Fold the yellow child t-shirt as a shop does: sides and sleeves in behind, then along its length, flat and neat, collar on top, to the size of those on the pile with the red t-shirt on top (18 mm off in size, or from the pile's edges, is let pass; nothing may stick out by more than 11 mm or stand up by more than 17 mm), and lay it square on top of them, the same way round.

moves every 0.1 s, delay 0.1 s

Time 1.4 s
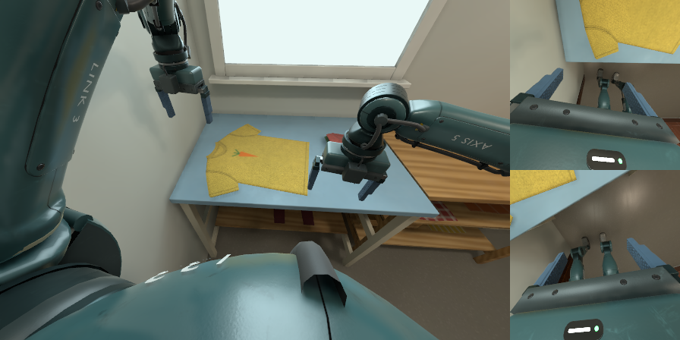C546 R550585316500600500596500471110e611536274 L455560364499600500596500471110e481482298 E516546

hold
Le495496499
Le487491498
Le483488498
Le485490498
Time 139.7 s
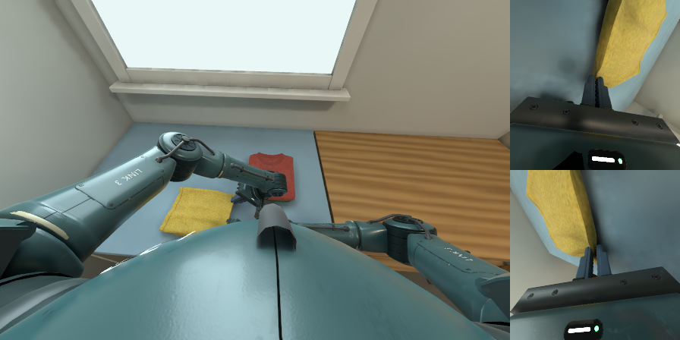C551 R471650301431570520568572485009e581592279 L479648333430570512431429514003e458564315 E505552

hold
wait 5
R500499501 L497501499499500502500
R500496500 L497498499
R499492500 L497494500
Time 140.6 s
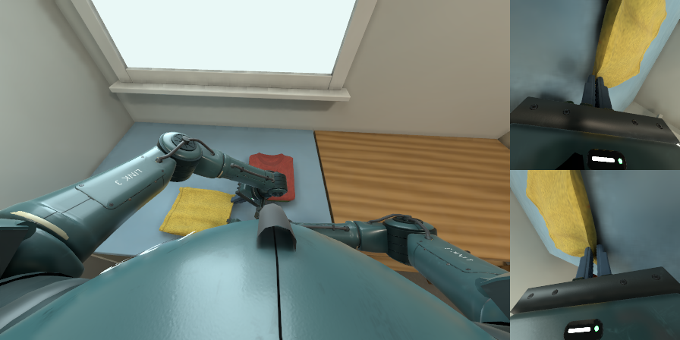C551 R472650301431570520568572485009e581592279 L479648333430570511431429514003e458564315 E505552

R499489500500500499500 L497491500499501501500
R498487501 L498488500
R498486500499501499500 L498486500499500499500
R497486500499501498500 L497486501499500498500
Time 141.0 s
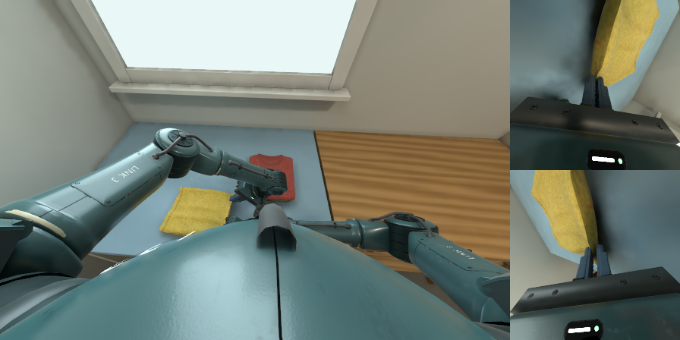C551 R471646301432570520569571485008e581591280 L478645332429569511432428516003e456562316 E505552

R497485500499500496500 L497485501499500497500
R496485501499500496500e494491513 L497485501499500496500
R496485500499500496500 L496486500499500496500
R496486500499500496500 L496487500499500496500
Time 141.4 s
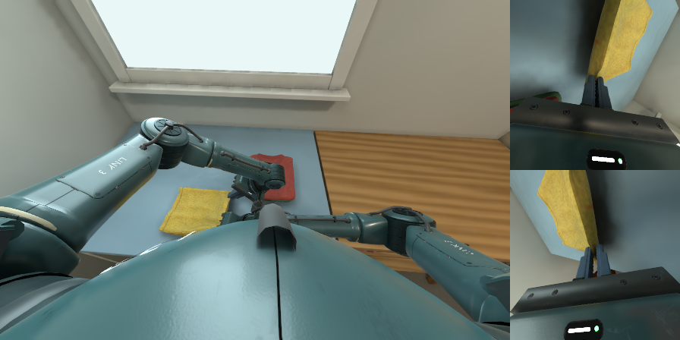C551 R470640301435574519572568483008e579589283 L477639333432573510429431517003e451557319 E505552

R496487501499499496500 L496487501499500497500
R496488501499499497500 L496488501499500497500
R496489501500500497500 L496490501499500497500
R496492500 L497492501
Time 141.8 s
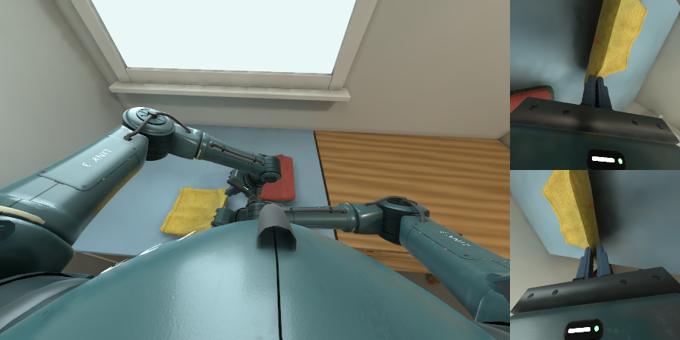C551 R468634302439577518575564483008e576586287 L475633333436576509426435518003e445553321 E505552

R497494500500500498500 L497494500500500499500
R499497500
hold
hold
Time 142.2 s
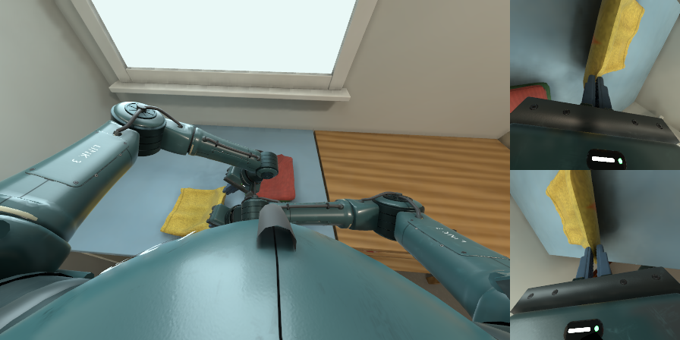C551 R467632302441579518577561482008e574585289 L474631333437578509425437518003e442551321 E505552

hold
hold
hold
R500500500
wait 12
R498497500499500499500 L499497501500500499500
R496493500499500498500 L498494501499500497500
R495491500499500497500 L497493500499500497500
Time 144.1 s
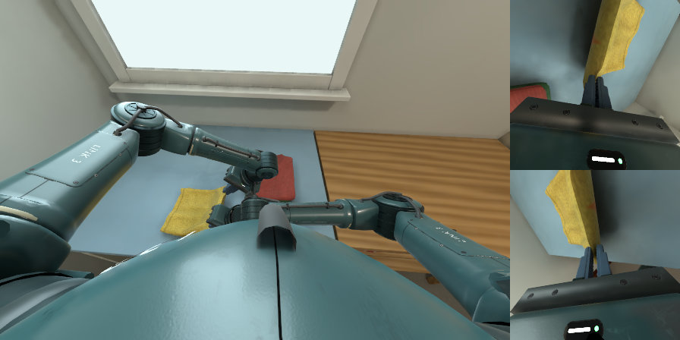C551 R467631302442579518577561482008e574585289 L474631333438578509424437518003e442551321 E505552

R495490499500500496500 L497492500499500497500
R495489500499500496500 L497491500500500497500e492489502
R494488500499500496500 L497491500500500497500e489490501
R495488500499500496500 L496490501499500496500e487492500
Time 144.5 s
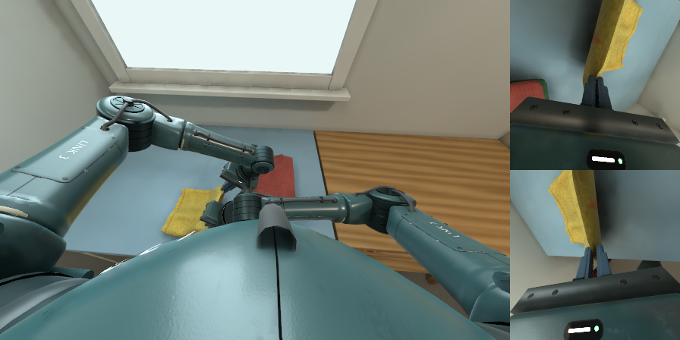C551 R465627302445582517580557481008e569583292 L472627333441581508422441519003e438547322 E505552

R494486500499500495500 L496489501499499496500e487491500
R494485500499500495500 L496488501499500496500
R494484500499500495500 L496488500499500496500
R495483500499500494500e484486511 L496487501499500495500
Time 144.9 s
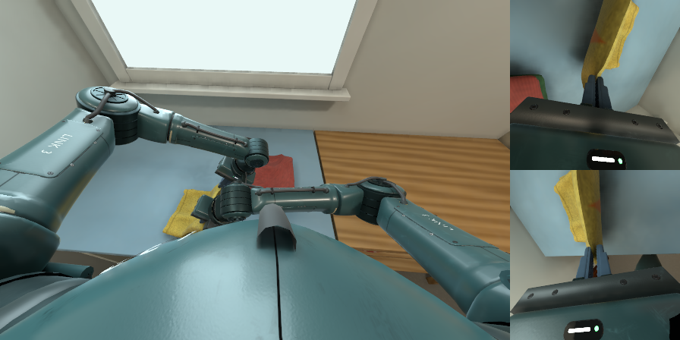C551 R462621302451586516584551480008e564579296 L471623333446584507418446519003e433544322 E505552

R496483500498499494500e484484511 L496486501499500495500
R496481500498499494500 L496485501499500495500
R497480500498500493500 L497484501499500494500
R498480499499500493500 L497485501499500494500
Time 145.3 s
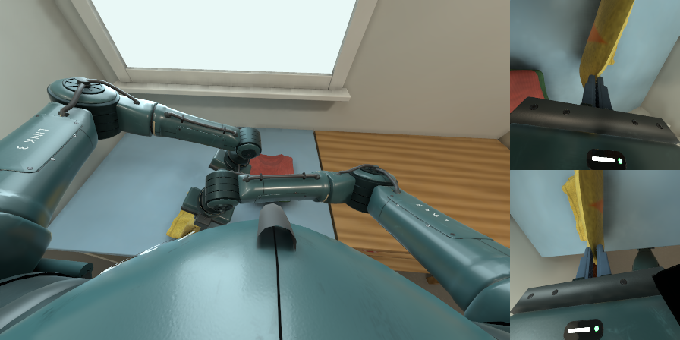C551 R461614302458590513588544480008e557574300 L469617334452588506415452520003e426540321 E505552

R499479499499500493500 L497483501499500494500
R501477500498499492500 L498483501499499494500
R502474500498498491500 L498482501499499494500
R503473500498498491500 L499481501499500493500
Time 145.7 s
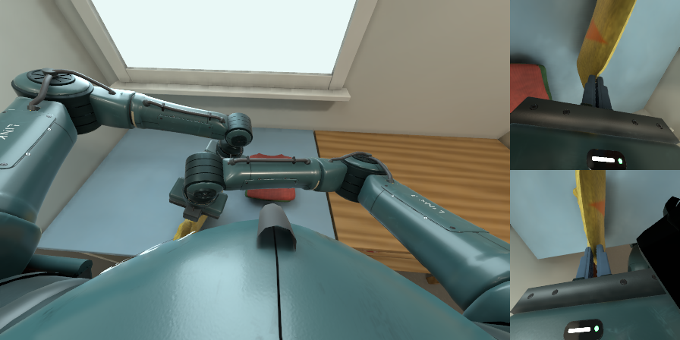C551 R460605303468594511592534479008e551567304 L468610334460592504411460521003e419536320 E505552

R503471501498498491500 L499480501499500493500
R504469502498498490500 L500479501499499493500
R505469502499497490500e485466508 L501477501499498492500
R505473503499497490500e489459509 L501476502499498492500
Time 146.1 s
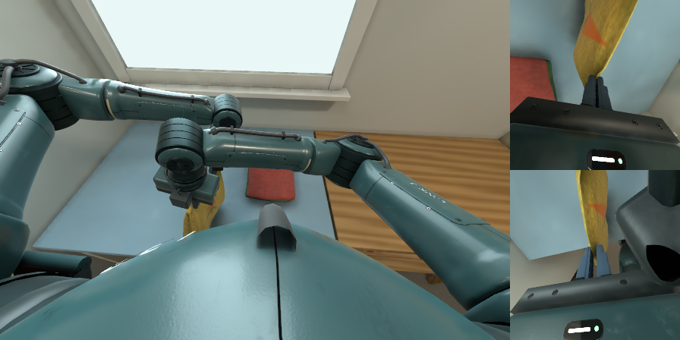C551 R461595303479597508596522481008e544559307 L467603335468595503408468521003e412532318 E505552

R506476504498497490500e490458507 L501474503499498492500
R506481505498495490500e492464504 L501474503498498492500
R507486506500492491500e494469502 L502475503498498491500
R511490510501488493500e501472502 L502477503498498491500e493497495
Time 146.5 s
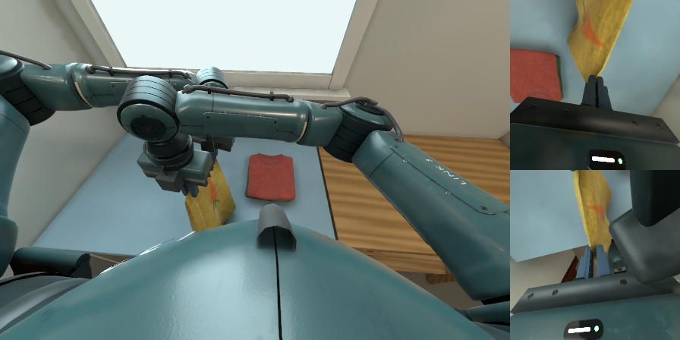C551 R464583305495600505599506486008e540542309 L468591336481598499404481518002e406528315 E505552

R515491513502485494500e508472502 L503479504499498491500e489492493
R519492517502484494500e513473502 L503483505499497492500e491492494
R522492519502484494500e515481502 L503486505499494492500e493495495
R525492522501484494500 L504489506500490493500e493502496
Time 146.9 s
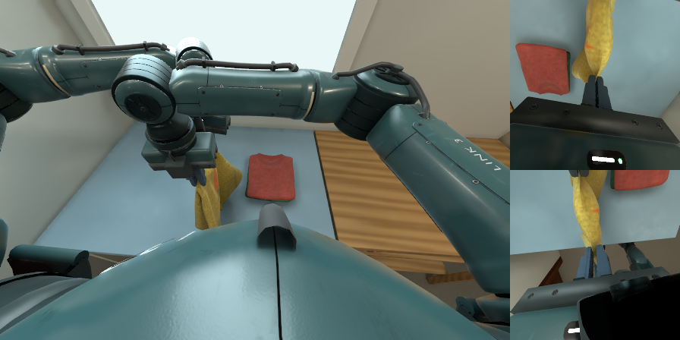C551 R470579310503600507600496505008e542531310 L469582337493600497401494515002e402525312 E505552

R528493524501484494500 L504490509501487493500e496499497
R530494526502484494500 L505492512501485494500e497499498
R528495525502484494500 L505492513502485495500
R518497516501490496500 L503496508501490497500
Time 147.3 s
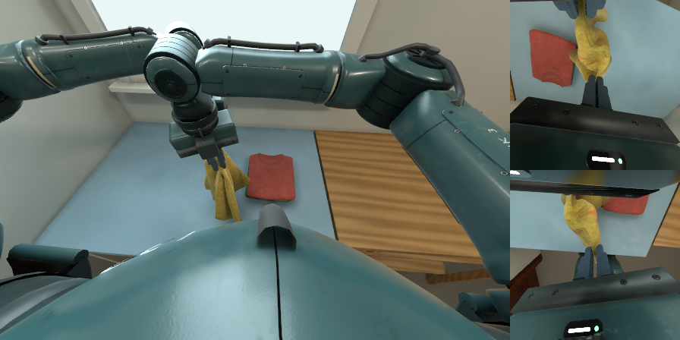C551 R481576319510599510595488528008e550527311 L471578341503600497400503498002e400525311 E505552

L501499503
hold
hold
R500500500
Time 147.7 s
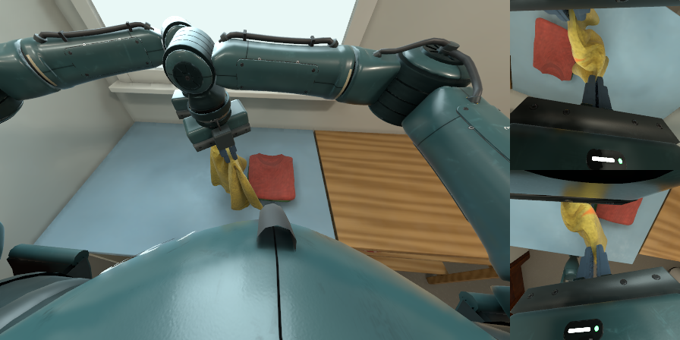C551 R486575323512599511592484536008e553526311 L472577343506600498401506489002e400525311 E505552

hold
hold
hold
hold
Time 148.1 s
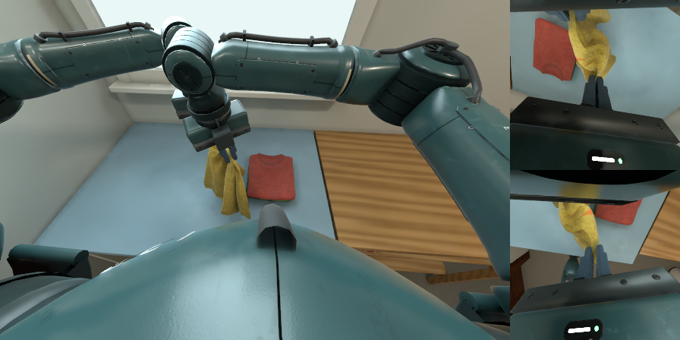C551 R486575323512599511592484536008e553526311 L472577343506600498401506489002e400525311 E505552

hold
hold
hold
hold
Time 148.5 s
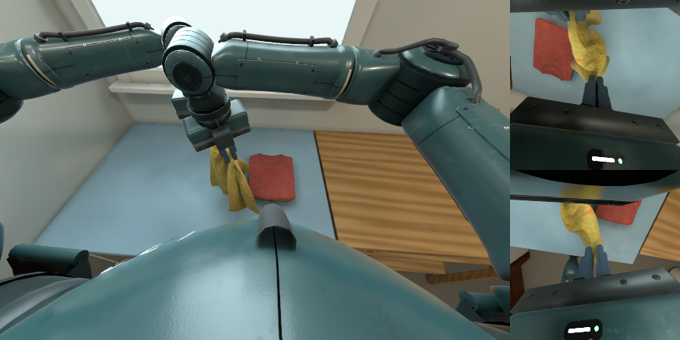C551 R486575323512599511592484536008e553526311 L472577343506600498401506489002e400525311 E505552

R511498511502492497500 L502497506501494497500
R523497522503485495500 L505494513502488495500
R528497528503483494500 L507493518502484494500
R526499527502484495500 L508494519502484494500
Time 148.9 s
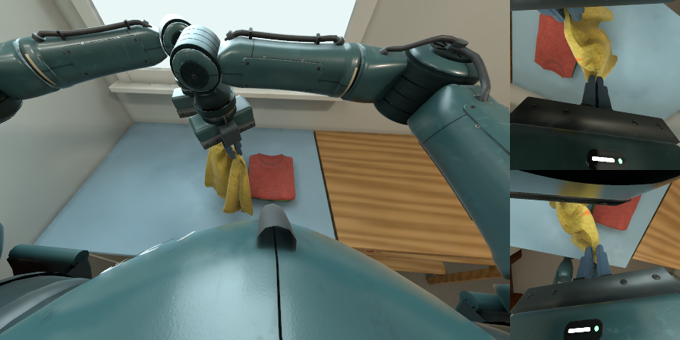C551 R490574327515598515587480545008e557525311 L473575345510600500402510482002e400525311 E505552

R522499525502486496500 L507495519502484494500
R520499524502487497500 L506496520502485494500
R520499525503488498500 L506497520502485495500
R521500525503488499500e519495497 L506498520502484495500
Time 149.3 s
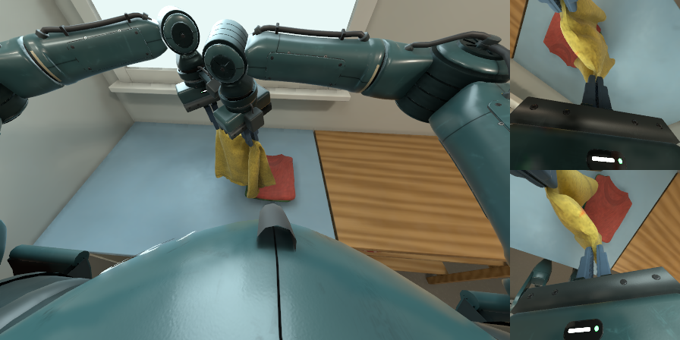C551 R500574338517596520574474562008e564524311 L476573353517598505410518460002e401526312 E505552

R520500524503488499500e518496497 L507498519502484495500
R519499524503488498500 L507499519502485496500
R518500524502489498500 L508499518503485497500
R519500524502489499500 L508500518503485498500
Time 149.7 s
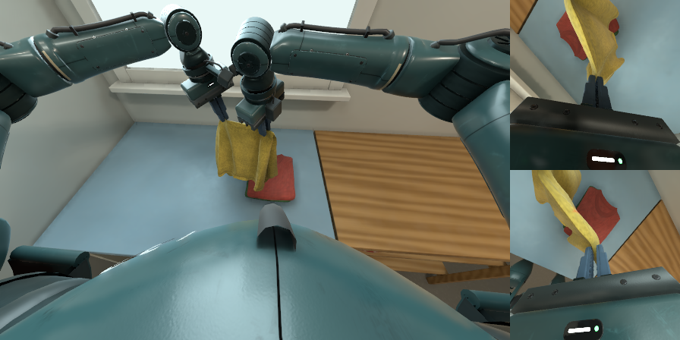C551 R509574348515595527562470572007e571524309 L479573361522597512422525442002e404526313 E505552

R518500523503489499500 L510499518503485498500e511494505
R518500523503490499500 L512500517503486498500e513495506
R517499523502490498500 L513499517503486498500
R516499522502490498500 L513500516503486499500
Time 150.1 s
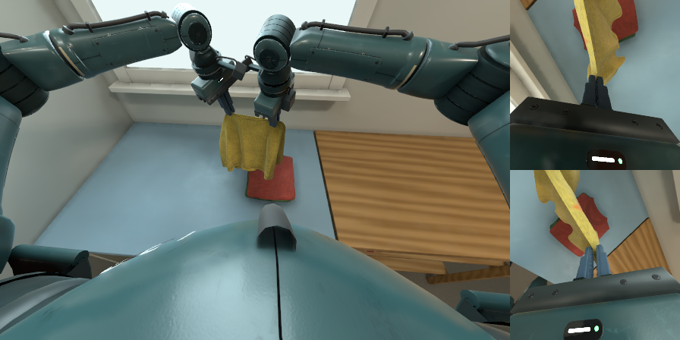C551 R516574357512594532550467580007e577524308 L483572368522595520437530428002e408525315 E505552

R515500521502490499500 L514500516503486499500
R515500521502490499500 L514500515503487499500
R513500521502491499500 L514500515503488499500
R512500520503491499500 L513500514503488499500
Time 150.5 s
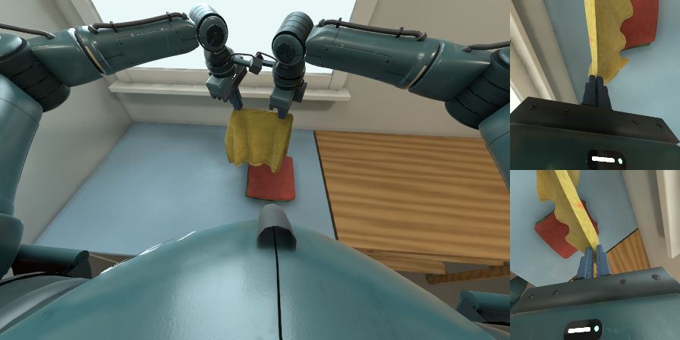C551 R523574366508593535537464586007e581525307 L489572375519594528453534418002e415524318 E505552

R511500520503492499500 L513500514503488498500
R511499519502492499500e503499499 L513499513502489498500
R510499518502492499500e501498500 L512500513502489499500
R510500517502492499500 L510500512502490499500
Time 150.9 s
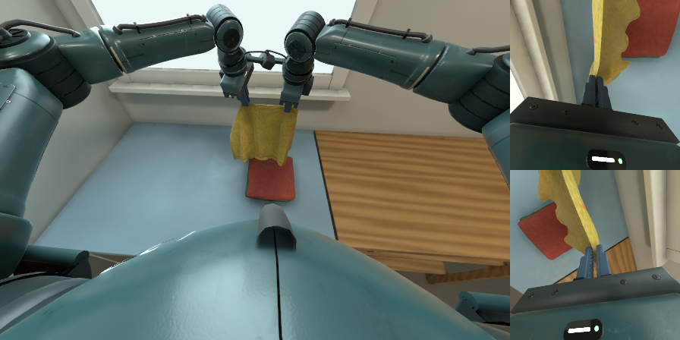C551 R528574374505592539525461589007e583526306 L495573380516593534468537413002e423524320 E505552

R509500516502493499500 L510500511502490499500
R507500516501493499500 L509499511502491499500
R506500515501494500500 L508500511502492499500
R506501514501495500500 L507501510502493499500
